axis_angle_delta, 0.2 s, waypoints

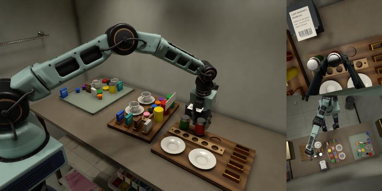R 637 -348 869, 17 -1 -98, -1 -100 0, 47. Base. Camera -110 -559 1424, 71 52 -49, 58 -81 -1

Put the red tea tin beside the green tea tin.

position: 0.1 0.0 -0.4; gripper: 4.4
base: 0.0 0.0 0.0
